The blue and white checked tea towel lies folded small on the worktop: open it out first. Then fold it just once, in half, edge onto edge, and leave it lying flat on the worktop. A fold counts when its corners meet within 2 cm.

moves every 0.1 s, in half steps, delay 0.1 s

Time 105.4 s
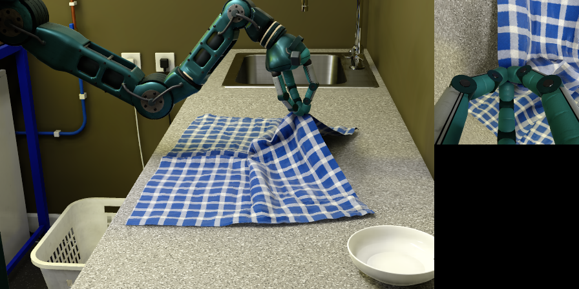C520 R542594575529595491412530536000t500494653i506504653m489506653e462591591

R500460500e500458500
R500460500e500458500
R500458500e500458500
R500458500e500458500
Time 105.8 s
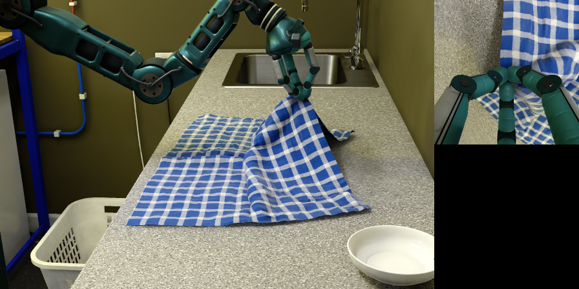C520 R542585575529595491412530536000t500494653i506504653m489506653e462582591

R500458500e500458500
R500458500e500458500
R500464500e498462500
R500476500e496470501
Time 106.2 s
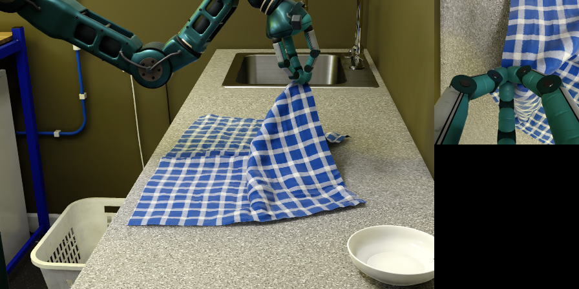C520 R542576575529595491412530536000t500495653i506504653m489506653e462571591

hold
hold
hold
hold
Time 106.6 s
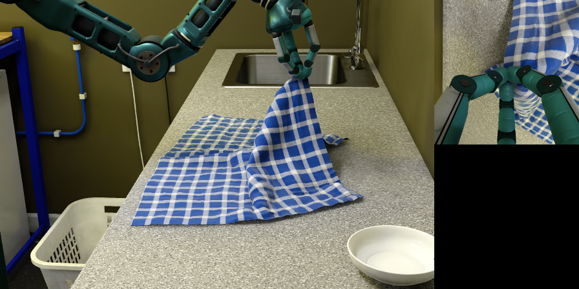C520 R542575575529595491412530536000t500495653i506504653m489506653e461570591

hold
R498498500
hold
hold
R474500504499500496500
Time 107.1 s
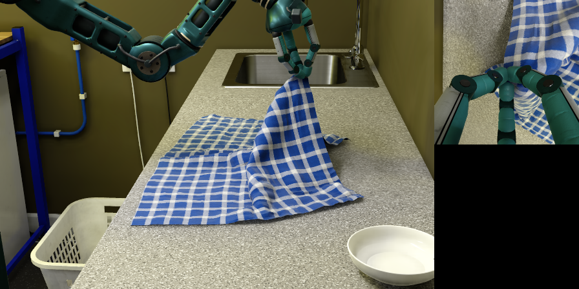C520 R542575575529595491412530536000t500495653i506504653m489506653e461570591

R447502510496500491500
R425504513494502485500
R413506514492502483500
R409514515492502483500
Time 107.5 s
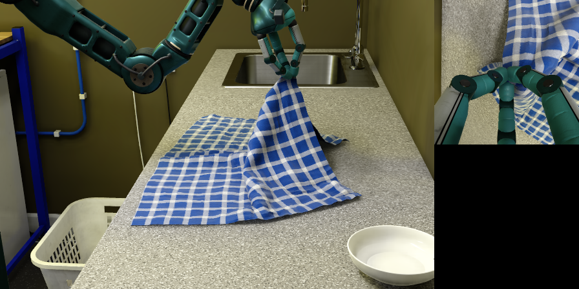C520 R531575577537592488415539536000t500495653i506504653m489506653e452582593

R413526514493504487500
R421540512493504489500
R425550511491506490500
R427556513492506492500
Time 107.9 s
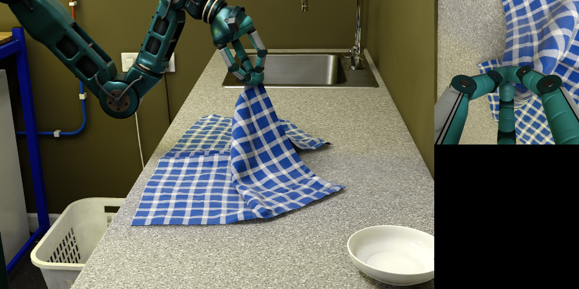C520 R513581579546587482421549536000t500495653i506504653m489506653e434597597

R428556510492506492500
R428558510492506492500
R430558510492506492500
R433560511492506492500
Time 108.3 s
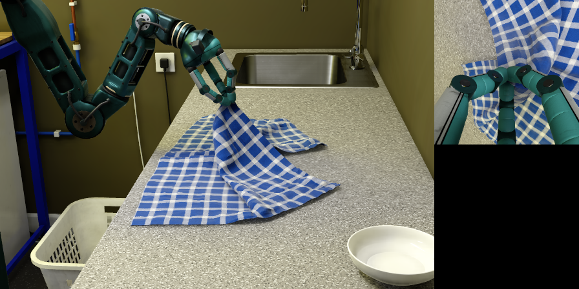C520 R498593581551582475426557536000t500495653i506504653m489506653e410607599

R433562511492506494500
R433564511492506494500
R435564511490506492500
R439562512490506492500
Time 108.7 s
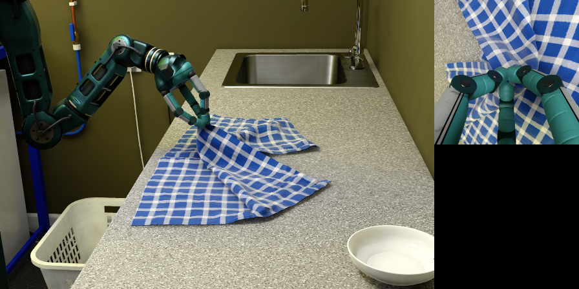C520 R484606583554578468431563536000t500495653i506504653m489506653e385610597

R443558511492506494500
R453550509493506495500
R463538507495504497500
R480520503497502497500
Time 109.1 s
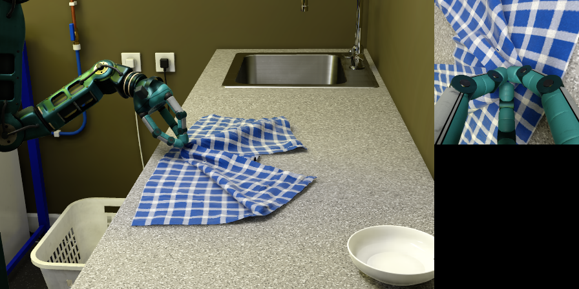C520 R474616585556573461435568534000t500495653i506504653m489506653e372608591

R492508500
hold
hold
hold
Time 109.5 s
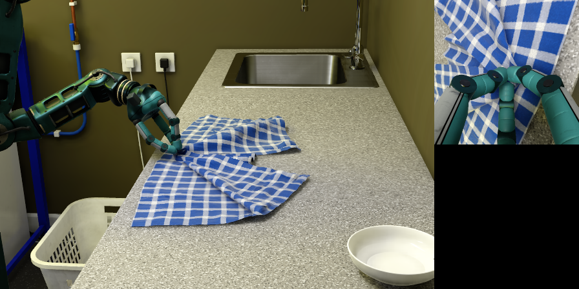C520 R471619585557572460436569534000t500495653i506504653m489506653e369607589

R500500500
R498502500
hold
R498502500
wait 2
R500498500t500512493i484491490m516491491
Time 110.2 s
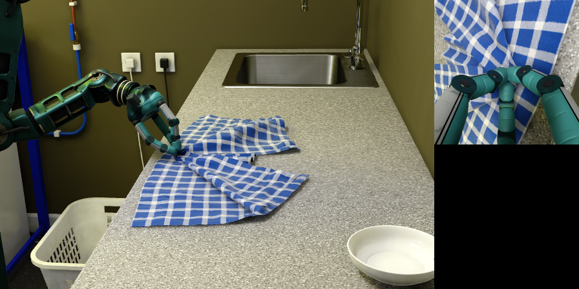C520 R471619585557572460436569534000t500495653i506504653m489506653e368607588

R500496500t500504496i492495493m509495494
R500494500t500488500i506504498m497502498
R500492500t500481500i516509499m488507500
R499478504500500502500t500483500i518510500m486508501
R500464508503500503500t500488500i513508501m490506501
